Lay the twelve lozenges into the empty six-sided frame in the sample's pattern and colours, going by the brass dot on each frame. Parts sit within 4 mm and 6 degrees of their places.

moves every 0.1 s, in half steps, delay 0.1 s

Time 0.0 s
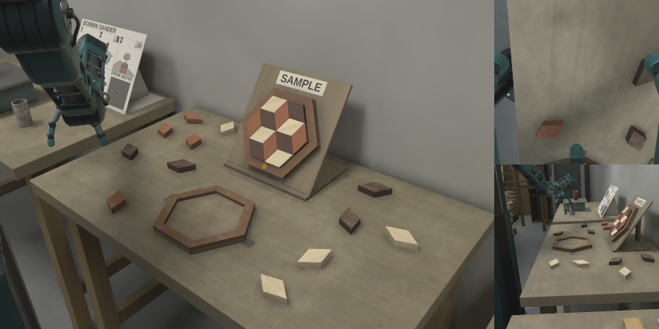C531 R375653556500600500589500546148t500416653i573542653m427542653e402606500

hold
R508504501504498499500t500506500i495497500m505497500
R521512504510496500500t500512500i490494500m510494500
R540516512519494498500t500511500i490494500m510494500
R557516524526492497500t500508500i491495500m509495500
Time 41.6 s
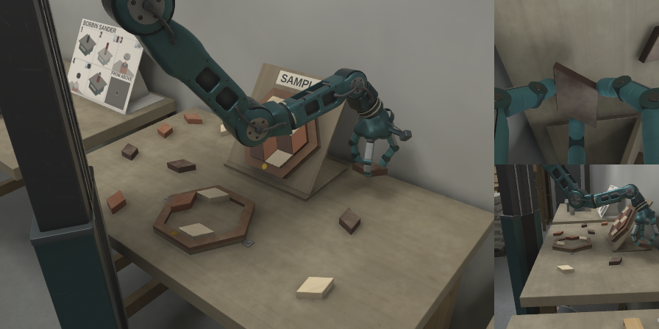C531 R568662520501600500401501486047t500468652i528516652m473516652e492615487

R435434469500534503500
R435436472499532502500
R439440473499530502500
R445446475499528502500
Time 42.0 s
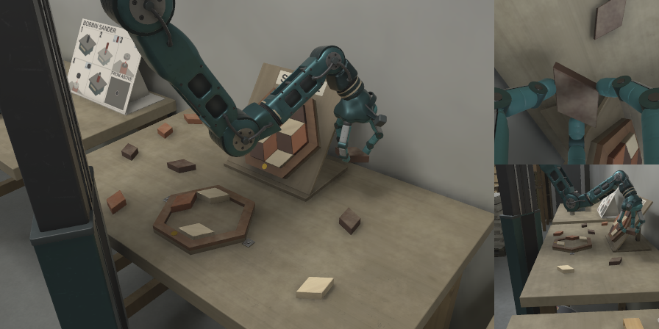C531 R554648513501600501400501510047t500468652i528516652m473516652e485619486

R459458481499522502500
R472470487499516502500
R485484493
hold
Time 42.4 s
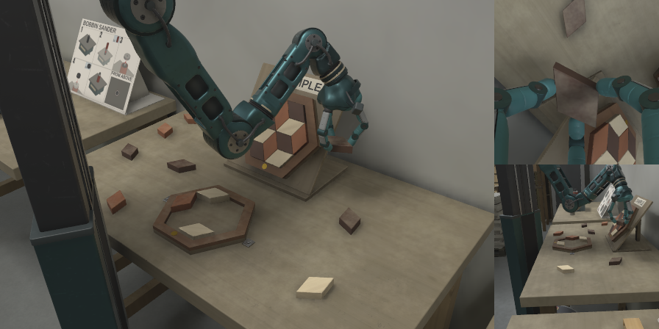C531 R545638509501600501403501526047t500468652i528516652m473516652e482621486

hold
hold
B497500500
B488500500
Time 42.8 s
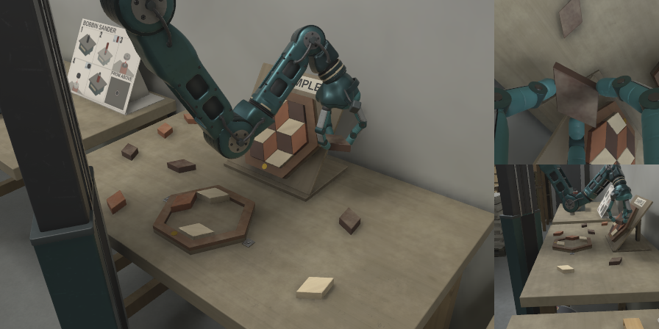C531 R544638509500600500404500527047t500468652i528516652m473516652e483620486

B476500500
R493496499500500500500 B464500500
B453500500
B444500500
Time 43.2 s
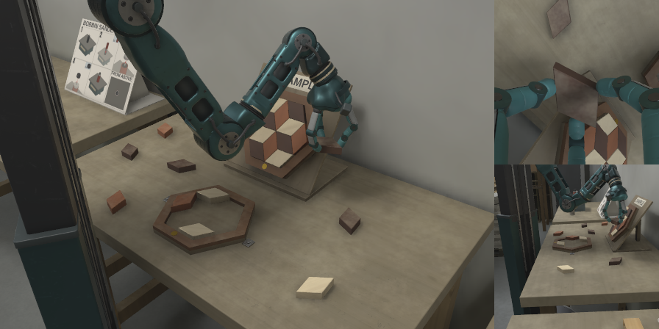C531 R537638507500600500404500527047t500468652i528516652m473516652e474620484

R494498498 B439500500
B436500501
B436500501
Rm510496497 B438500500
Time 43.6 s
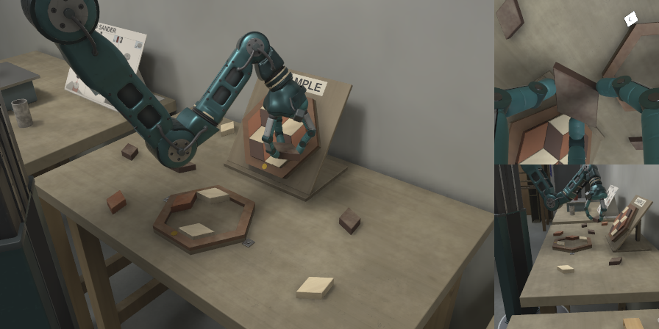C531 R511638500500600500404500527047t500468652i528516652m473516652e449620477

B443500500
Rm510496497 B451500500
Rm510496497 B461500500
Rm510496497 B472500500
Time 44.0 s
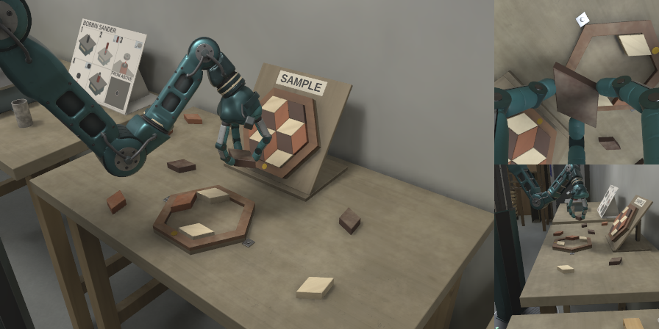C531 R486637493500600500404500527047t500468652i528516652m473516652e425620470

Rm510496497 B484500500
Rm510496497
Rm510496497
Rm510496497
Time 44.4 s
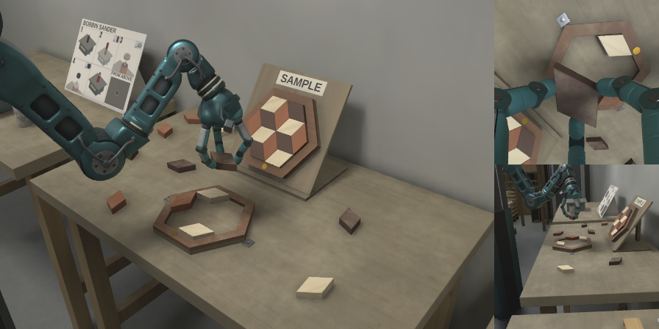C531 R479637491500600500404500527047t500468652i528516652m473516652e417620468

Rm510496497
Rm510496497
Rm510496497
Rm510496497
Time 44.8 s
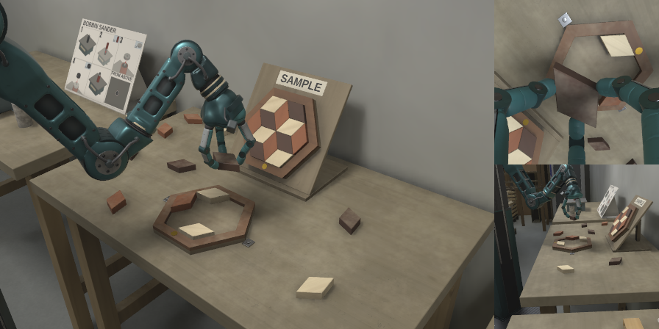C531 R480638491500600500404500527047t500468652i528516652m473516652e418620468

Rm510497497
Rm510497497
Rt500507497m510497497
R496506502502502501500m510497497
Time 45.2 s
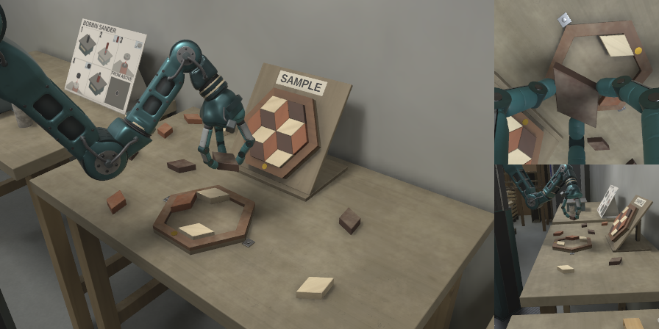C531 R480638491500600500404500527047t500468652i528516652m473516652e418620468

R488522508503508503500m510497497
R481542516503512505500t500507498m510497497
R478558523505518507500m510497497
R474570528506522508500m510497497
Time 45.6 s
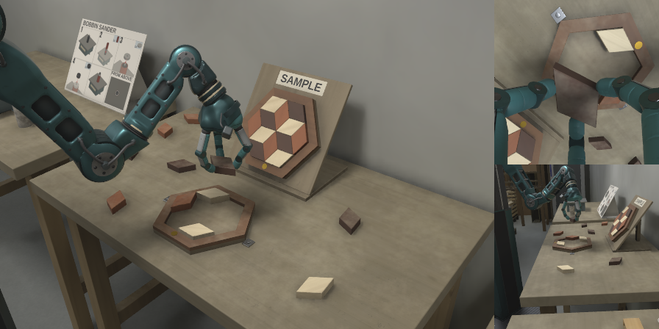C531 R477643493498600502405497531047t500468651i528516652m473516652e416621468

R467580530507526511500m510497497
R466586531508526512500m510497497
R465588533508526512500m510497497
R466572531507526514500m510497497
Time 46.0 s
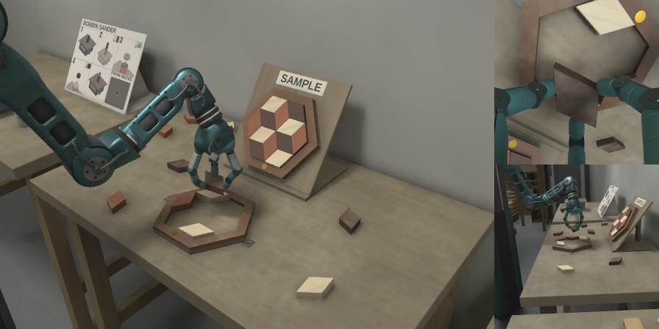C531 R471659499491599508413488548047t500468651i528516652m473516652e410624467

R468538528505524512500m510497497
R475512523505520509500m510497497
R480502517504516508500m510497497
R487500512500510506500m510497497
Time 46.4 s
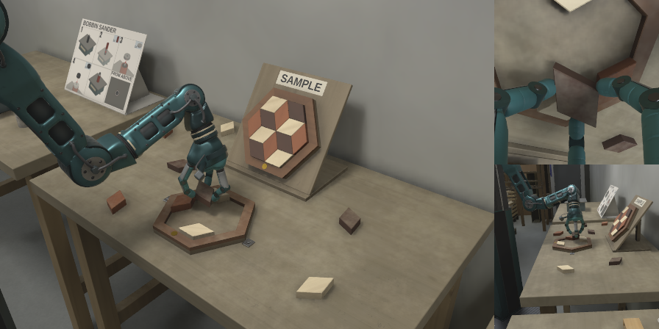C531 R464669506484598514424479561047t500468651i528516652m473516652e409624468

R495498506500504503500m510497497
Rm510497497
Rm510497497
R500500500m510497497
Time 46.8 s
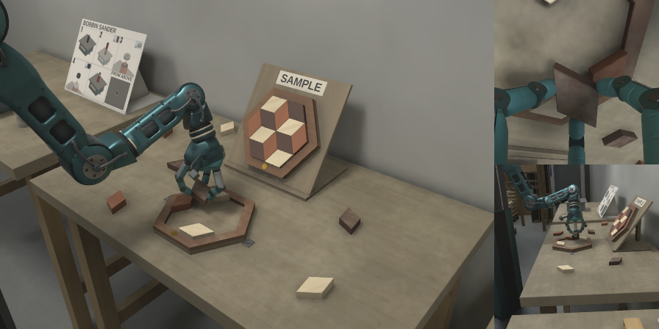C531 R462669507483597515427477565047t500468651i528516652m473516652e410623469

R500502500m510497497
R498506499m510497497
R498514499m510497497
R500524497m510497497
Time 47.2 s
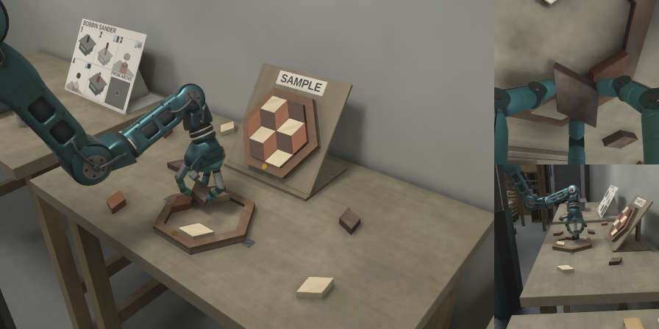C531 R462670507483597515427477565047t500468651i528516652m473516652e409623469

R501528498m510498497
R500526500i488494496m510498497
R500518500m510498498
R498510499m510498498
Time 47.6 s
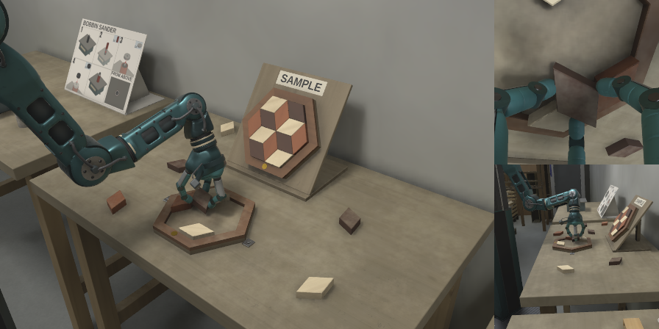C531 R462676507482597515427477565047t500468651i528516652m473516652e409624468

R500502500m510498497
Rm510498497
Rm510498497
Rt500504499i493496498m505499499
Rt500501500i499500500m501500500
Rt500499500i501500500m499500500
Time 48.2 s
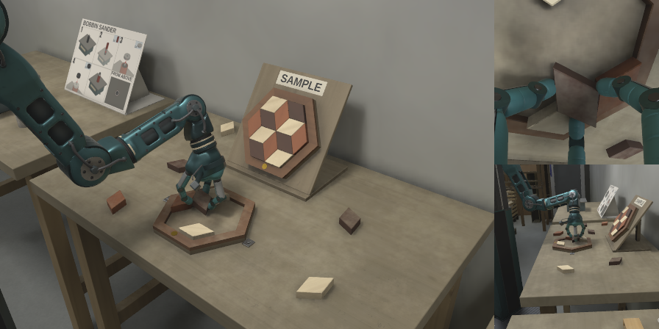C531 R462676507483597516427477565048t500468652i528516652m473516652e409624468

Rt500498500i501501500m498501500
Rt500498500i501501500m498501500
Rt500498500i502501500m497502501
hold
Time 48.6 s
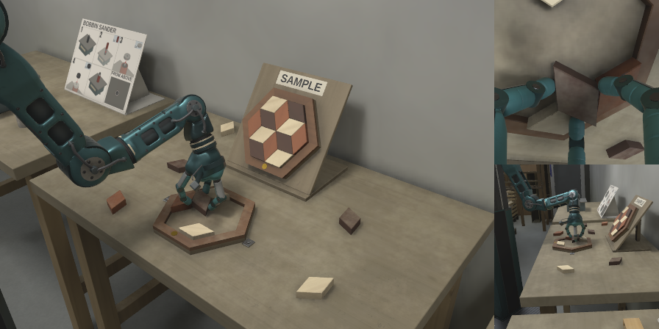C531 R462676507483597516427477565052t500465652i530518652m472516652e409624468

Rm497502501
Rm497502500
Rm497502500
R497500503
